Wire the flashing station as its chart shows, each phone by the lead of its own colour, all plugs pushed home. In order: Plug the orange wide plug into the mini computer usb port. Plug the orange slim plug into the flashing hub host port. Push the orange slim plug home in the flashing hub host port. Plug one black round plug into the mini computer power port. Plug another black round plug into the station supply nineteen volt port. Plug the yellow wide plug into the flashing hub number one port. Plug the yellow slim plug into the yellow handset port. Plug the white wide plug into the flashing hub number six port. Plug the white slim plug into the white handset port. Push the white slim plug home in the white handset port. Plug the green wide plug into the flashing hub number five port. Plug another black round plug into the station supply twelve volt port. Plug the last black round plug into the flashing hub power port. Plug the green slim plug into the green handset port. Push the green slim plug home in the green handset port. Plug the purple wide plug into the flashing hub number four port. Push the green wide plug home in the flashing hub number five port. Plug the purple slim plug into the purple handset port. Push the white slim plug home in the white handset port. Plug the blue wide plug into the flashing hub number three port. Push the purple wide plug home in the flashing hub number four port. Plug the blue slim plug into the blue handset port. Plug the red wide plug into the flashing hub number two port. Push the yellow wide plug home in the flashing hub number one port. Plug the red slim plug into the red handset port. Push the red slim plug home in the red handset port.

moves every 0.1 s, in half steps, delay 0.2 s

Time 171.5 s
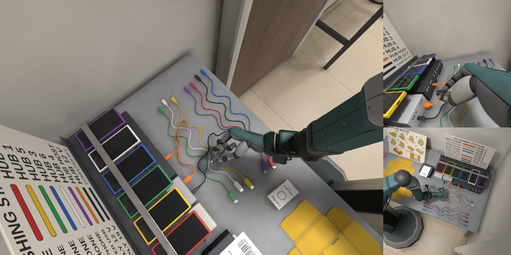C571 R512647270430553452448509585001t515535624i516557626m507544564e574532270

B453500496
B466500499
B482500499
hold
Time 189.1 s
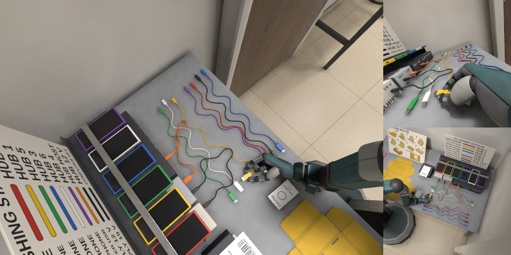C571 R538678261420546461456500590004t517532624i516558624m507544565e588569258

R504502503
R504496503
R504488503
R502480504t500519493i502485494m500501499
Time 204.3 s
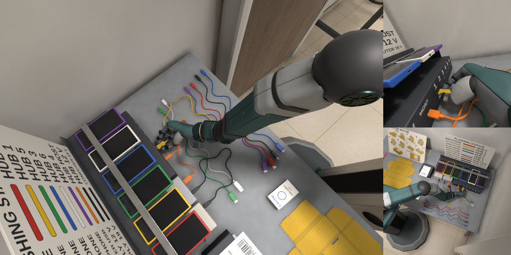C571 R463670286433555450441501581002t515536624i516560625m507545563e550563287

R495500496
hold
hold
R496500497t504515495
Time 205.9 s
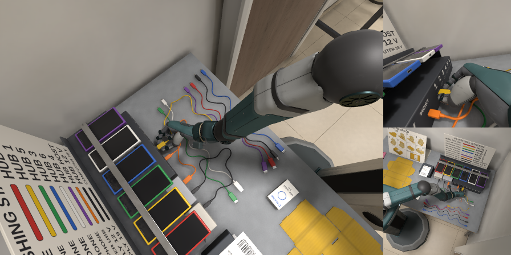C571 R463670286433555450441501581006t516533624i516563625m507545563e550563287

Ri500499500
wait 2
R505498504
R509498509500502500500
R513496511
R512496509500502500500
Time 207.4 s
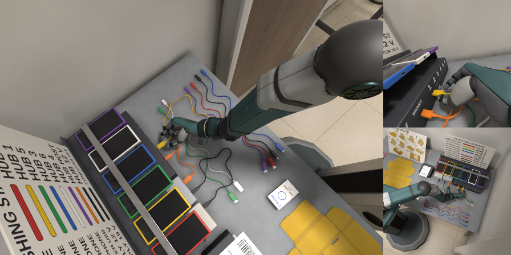C571 R467670289432555452443501582007t516531624i515563625m507544565e551560289

Rm499501503
Rm499500502
Rm500500502
Rm500500502
hold
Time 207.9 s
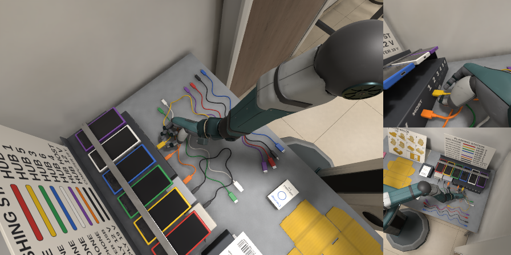C571 R467670289432555452443501582009t516529624i515564625m506544573e551560289

R503502501m500500501
R505506502
R506508503
R505508504
R504504503
R503502501500500500500
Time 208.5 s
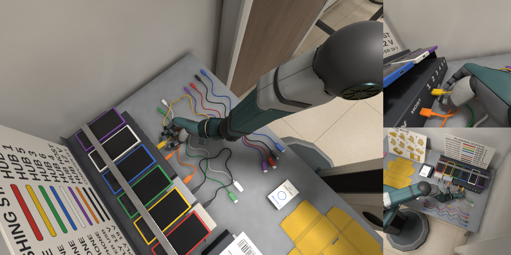C571 R468670290432555452443501582009t516529624i515564625m506544574e551561289

hold
R500500500t500503500i501495500
hold
hold
Rt499503500i500495500
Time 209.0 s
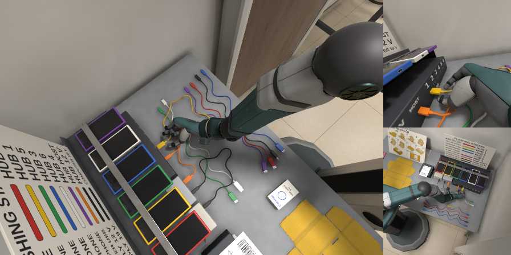C571 R468671290432555452443501582009t516529624i515564625m506544574e551562289

Ri500497500
Rt500503500
Rt500503501
Rt500501501
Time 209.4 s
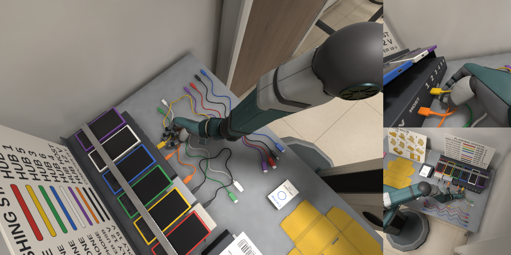C571 R468671290432555452443501582002t515533624i516557626m506544574e551562289

Rt501503499i501494498m500500499
Rt501510496i502488496m500500497
Rt500502500i500500501m500500501
Rt500503500i500501500m500500501
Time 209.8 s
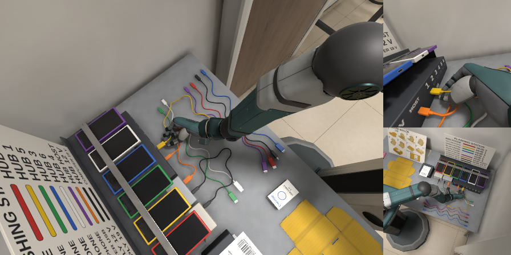C571 R468671290432555452443501582000t515536625i516556625m506544574e551562289

Rt501508498i501495498m500500499
Rt501512496i502489496m500500497
Rt500508497i501492497
Rt500506498i500494498m500500497
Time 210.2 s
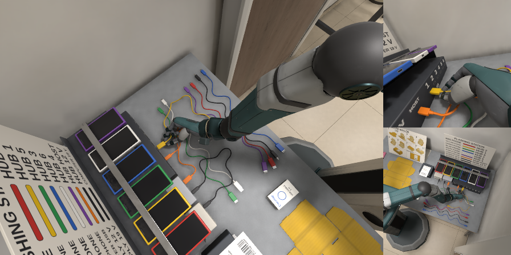C571 R468671290432555452443501582000t515538624i516555625m506544574e551562289

R498500501t500504499i500496499m500500497
Rt500504499m500500497
R496500500t500503499i500497499m500500497
R496498500t500502499i500498499m500500499
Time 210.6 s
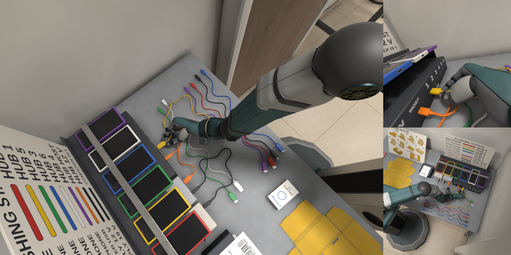C571 R468671290432555452443501582000t515539624i516555625m507544570e551562289

R495498498t500502500
R494498497i500499500m500500502
R493500495i501497499
R493500495
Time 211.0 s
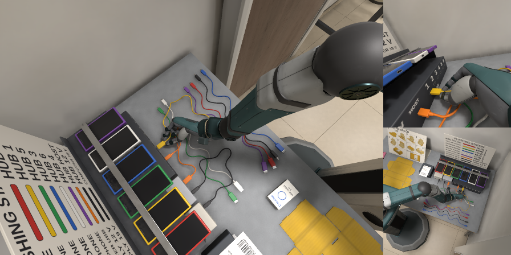C571 R468671290432555452443501582000t515538624i516555625m507544568e551562289

R490500494
R489498492500498500500i500498500m500500501
R488498491t502501500
R487498489m500500502
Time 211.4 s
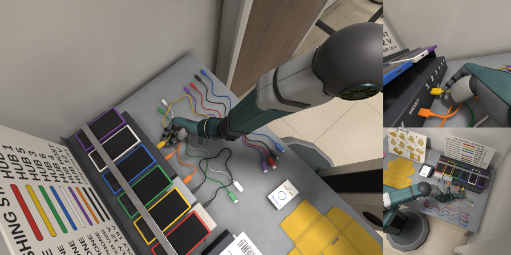C571 R467671290432555452443501582000t513539624i516556625m507544569e551562289

R484500488
R488500491
Rm500500501
hold
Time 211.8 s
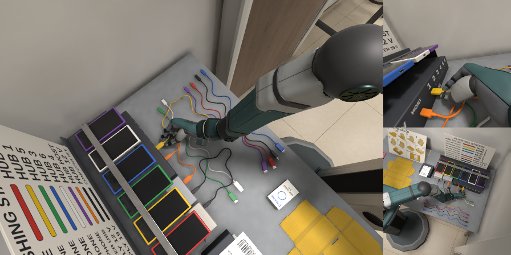C571 R466671289432555451442501582000t513539624i516556626m507544571e551562288

hold
Rm500500501
hold
R489500492
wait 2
R493500495
R496500497t502500500
R497500499t502498500i500500499m500500501
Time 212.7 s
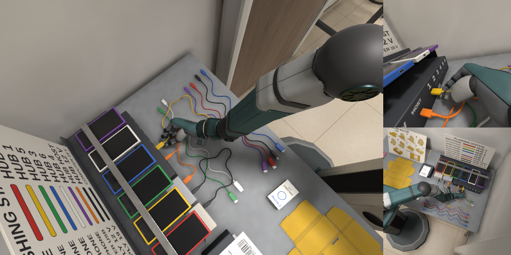C571 R466671289432555451442501582000t513539624i516556626m507544573e551562288

R497500499t502495500i500503499
R500500500t502493500i500506500m500500502
R503498501500500500500t502493500i499506500
R504498503t501494501i499506501
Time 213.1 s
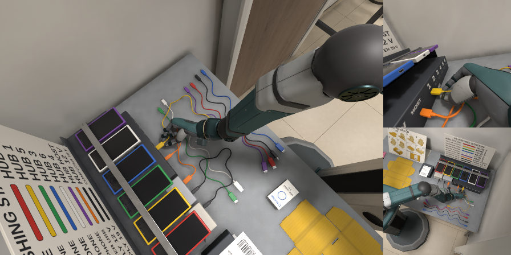C571 R466671289432555452442501582000t514538624i516556625m507544573e551562289

R505500504t500498500i499503500
Ri500501500
hold
Ri500499500
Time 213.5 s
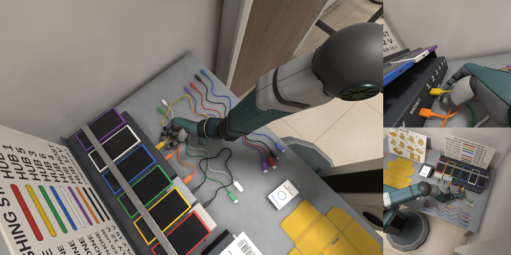C571 R467671290432555452443501582008t515531624i515563625m507544575e551562289

hold
R501498502
R505488504
R510476506500502500500t500504500i501495500
R517462511
R525456516503502501500i501495500
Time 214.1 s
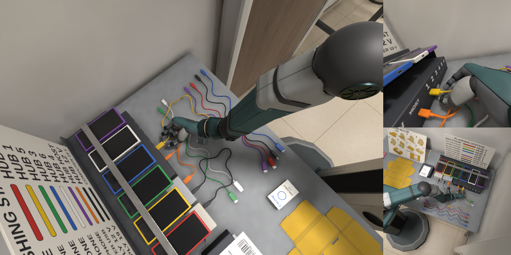C571 R468670290432555452443501582006t515531624i515562625m507544575e551561289

R534464520517496493500t500504500i500495500
R539476522533488486500i500495500
R541488521544480480500t500503500i500495500
R540498519548476478500t500504500i501495499
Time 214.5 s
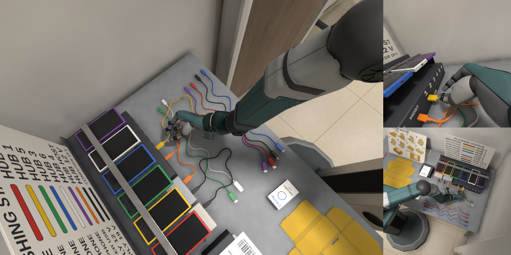C571 R473663293433558455443498582000t515535624i516557626m507544575e552551291

R538504516548474478500
R538504516548472478500t500504500
R538502516547470477500i500499500
R538502516547468477500t500504499i500496499m500500498
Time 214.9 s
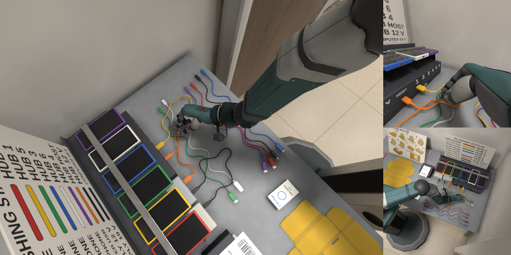C571 R481663298449579468429482568000t515539624i517552625m507544575e553543294

R540502515544468476500m500500497
R540500515544466476500t500504498i501494498m500500497
R538500516542466477500t500504499m500500497
R538502516542464477500m500500497
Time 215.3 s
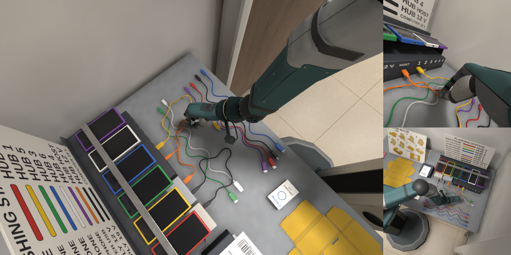C571 R490664302468594487413476544000t515540624i517552626m507544573e555537295

R540508515540462478500m500500497
R540512515539462476500
R540520515538460477500
R538526516536462478500i501496499
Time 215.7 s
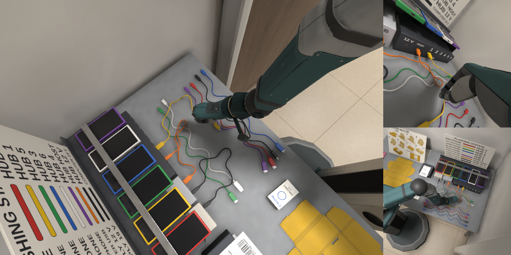C571 R498664306482598507403481518000t515540625i517551625m507544570e557532296

R530528513527470483500
R521528509517480489500
R511528503509490495500t500504498
R503526501
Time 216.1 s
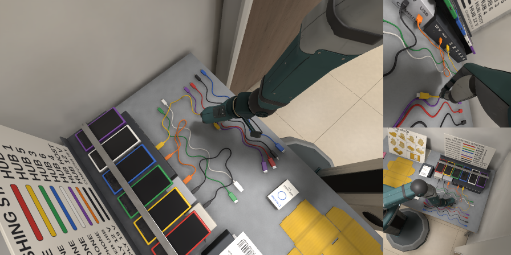C571 R507669310493595530401497485000t515540625i517552626m507544569e557533297

R500520500
R500514500t500504499
R500512500i500497499
R500510500i500496499
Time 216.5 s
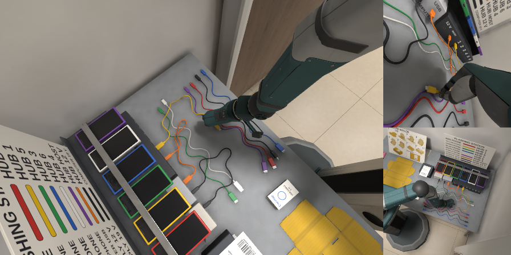C571 R508674310493594534402500481000t515540624i517551626m507544569e556537298

R496506500t501508497i501493497
R490504499t501512496i502489496m500500498
R483502498m500500497
R478500498500498500500
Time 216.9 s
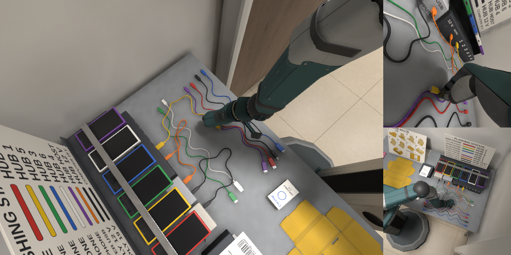C571 R508676310493594534402500481000t515539624i517550625m507544569e555539298

R476500497m500500497
R477500496500498500500t501510497i501493497
R482496496t501507498i500495498m500501499
R487490498m500500501
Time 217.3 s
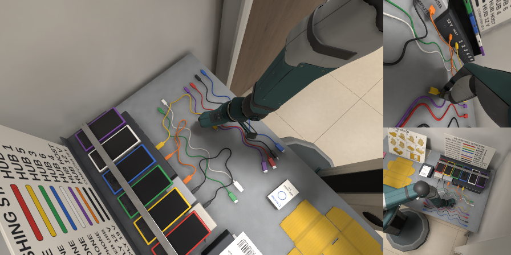C571 R504676310493594534402500480000t515540624i518549625m507544565e555540297

R493484499
R497482499t502508498i501493498
R500486500t502509498i502492497
Rt502510497i502491496m500501499
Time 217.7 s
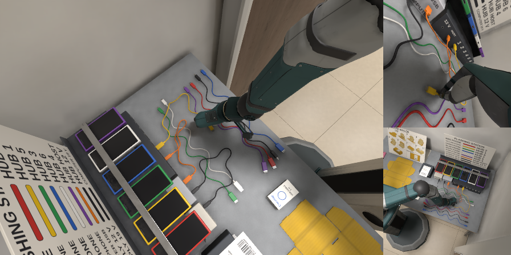C571 R501675310493594533402500480000t514540624i517550625m507544565e555539297

Rt501505499i500498500
Rt501504500i499502501m500500503
Rm500499506
Rt501504499m500499507
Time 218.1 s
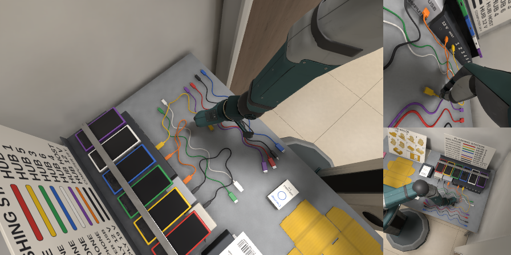C571 R501673310493594533402500480000t514539625i518548625m507545565e555537296

Rt502505498i501497499
Rt502505498i501495499
Rt502506498m500500499
R500496500t501505498
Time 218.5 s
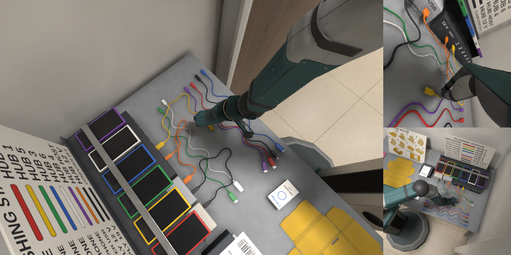C571 R501673310493594533402500480000t514541625i517552626m507544571e555538296

R500472500t501502499i500499500m500500499
R500448500t501494500i499508501m500500502
R500454500t501489500i498517502m500500503
R502480499t501489500i498513500m500500503
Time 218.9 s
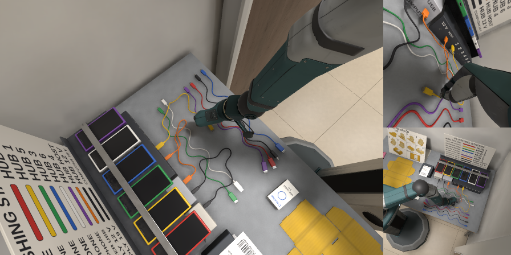C571 R501671310493594533402500480000t514540625i517551625m507544571e556536296

hold
hold
hold
R501498502
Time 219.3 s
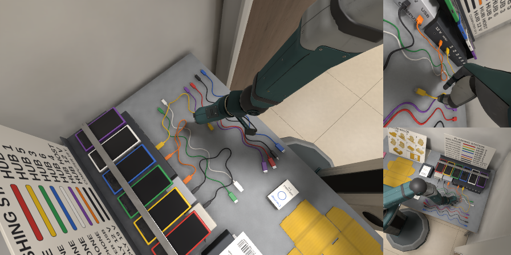C571 R501666309493594533402500480009t515530625i515564626m507544574e558531296

Rt500496501i500505501
Rt500485502i499518502
Rt500471501i500532500
Rt500465498i500534497
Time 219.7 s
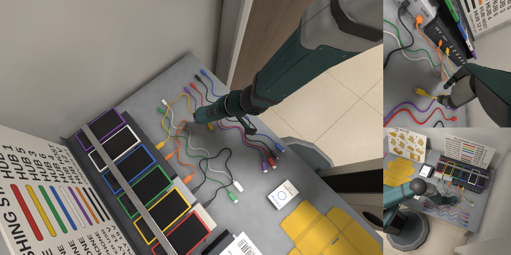C571 R501665310493594533402500480011t515528625i515566626m507544574e558530296

Rt500472497i501525496
hold
Rt500493498i500504499
hold
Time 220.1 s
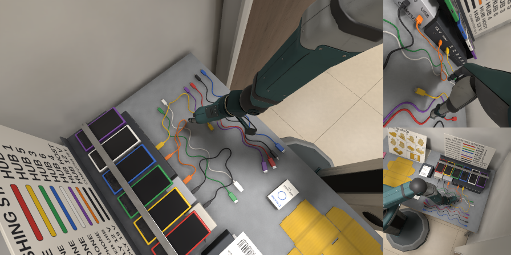C571 R501665310493594533402500480063t515495625i515602625m507544574e558530296

hold
R505500502493510499500t500508501i500496501
R511502503484520500500t500516501i500489502
R517514506477530499500t500516498i500484499
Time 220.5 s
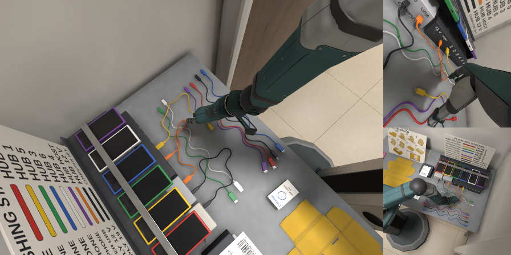C571 R501665310493594533402500480072t515488623i515606624m507544574e558530296

R520526507474534498500t500513493i500486496
R522534506474536498500t501512485i500488489
R519532506475534500500t501511485i501488484
R514520504484522500500t501512489i501490487
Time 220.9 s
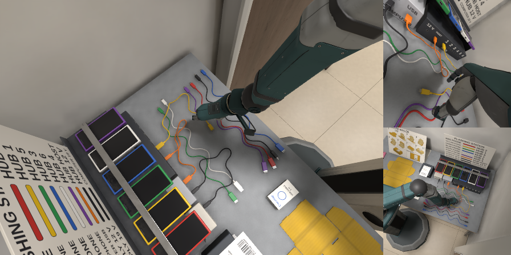C571 R504668310499598520400499498046t515505622i515589624m507544574e558532298

Rt501512494i501490492
Ri501491498
Rt500506500i500497500
Rt500500499i500499499m500500499
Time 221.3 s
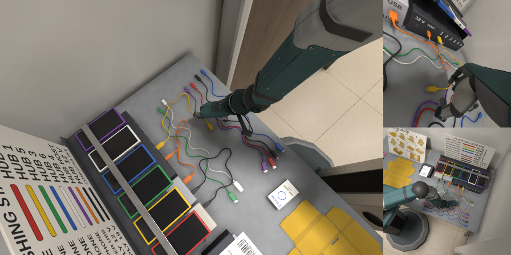C571 R507673310501600509401500515027t516518608i516576609m507544574e557535300

Rt500498500i501495500m499500500
Rt501504500i501495500
Rt500503500m500500501
Ri500498500
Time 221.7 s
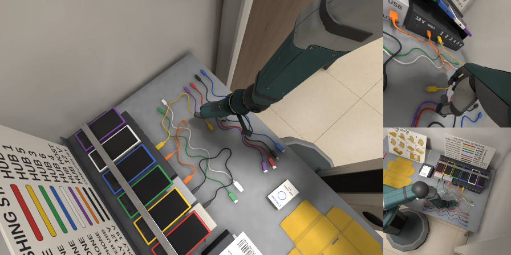C571 R507673310501600509401500514018t517524606i517571607m506544573e557535300

Rt500502500i500498500
Rt500498500i500499500
Rt500501500i500497499m500500499
Ri500499500m499500500
Ri500498499m500500499
Rt501500500i500501500m500500501
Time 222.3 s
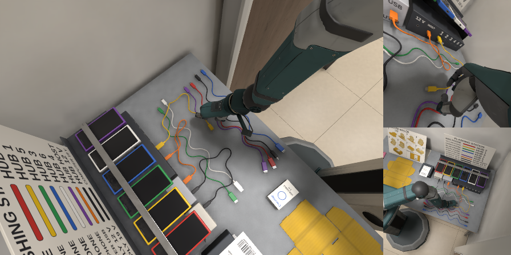C571 R507673310501600509401500514012t517527606i518565607m506544574e557535300

Rt501501500
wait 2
R500504496513482502500
R499510489527464503500
R499512487534456504500
R499512487535458506500
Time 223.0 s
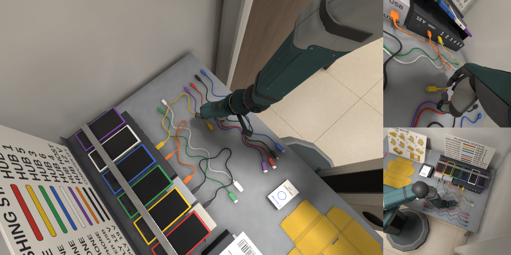C571 R507673310500599512401499510010t518529606i518565607m506544575e557535299

R499512487536458508500
R499514487536458508500
R499514487535462506500
R501516490530468504500
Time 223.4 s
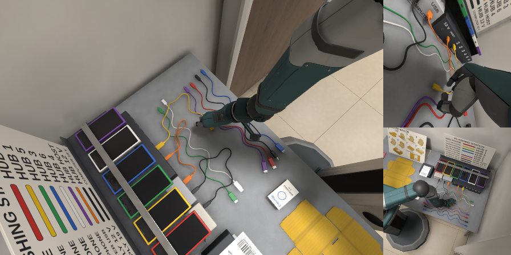C571 R506675309489593535402497479010t518529606i518565607m506544575e555539296

R499516494518482504500
R499518498
R500518500
R500516500500500500500t500505500i500496500
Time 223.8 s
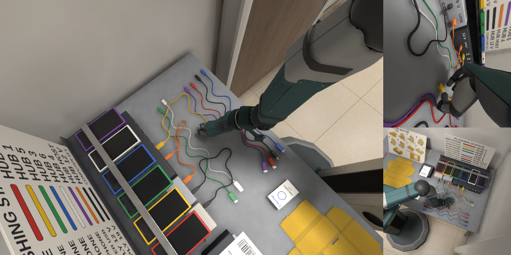C571 R506677307478584549409500459010t518529606i518565607m506544575e553544294

R500510500
Ri500496501
Ri500496500
Ri500496500
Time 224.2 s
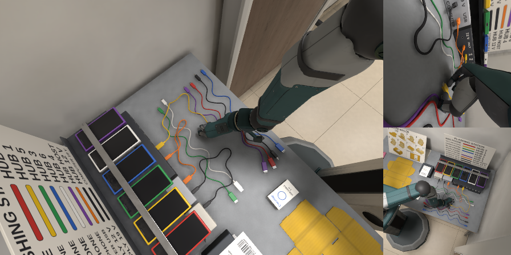C571 R505680307476584550410500457007t517532606i518563607m506544575e553547294

Rt500501500i500495500
Rt500497500
hold
Ri500495500
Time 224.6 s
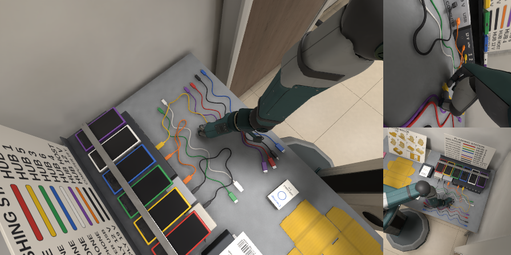C571 R505680307476584550410500457004t517534606i518562607m506544575e553547294

R505506502t500501500i500499500m500500499
Rt501504499i501497499m500500497
hold
Rm500500497
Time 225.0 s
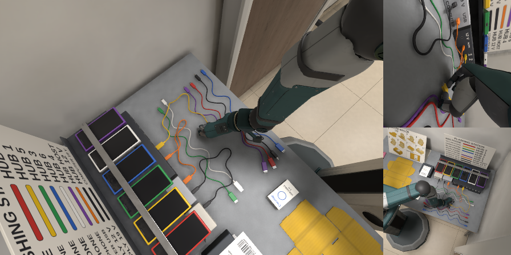C571 R505680307476584550410499457005t517531606i518560608m506544575e553547294

Rm500500497
Rt500501500m500500497
Rm500500497
Rm500500497
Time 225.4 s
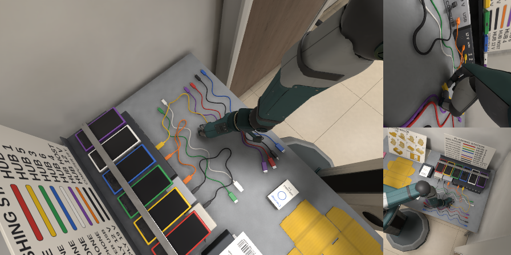C571 R505680307476584550409499458002t518534605i519560607m506544571e553547294

Rm500500497
Ri500497499
R504506500496502497500m500501498
R503504501484514493500
R500504500470528487500t500501500
R498504501461538487500
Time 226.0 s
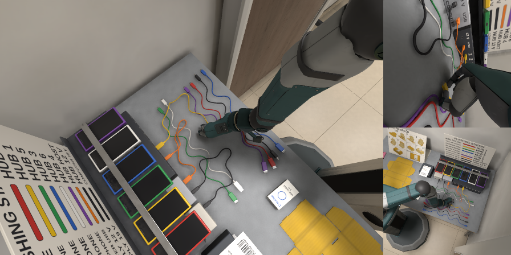C571 R505680307477584549409500458002t518535605i518560607m506544566e553547294

R496502500460542490500
R496502502462544493500
R495502503463544495500
R493502504465546499500t501502499i500498500m500500501
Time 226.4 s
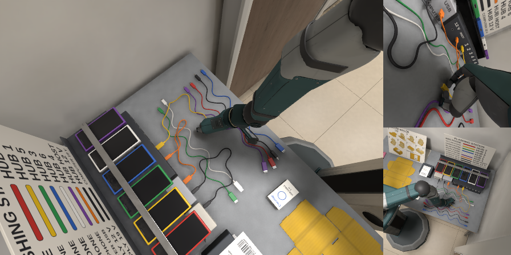C571 R505681306493595531402499480002t517534606i518559607m506545565e554544295

R493502504467546502500
R494500506466546505500i500499500
R494502506467546507500
R494502506469546510500i500499500
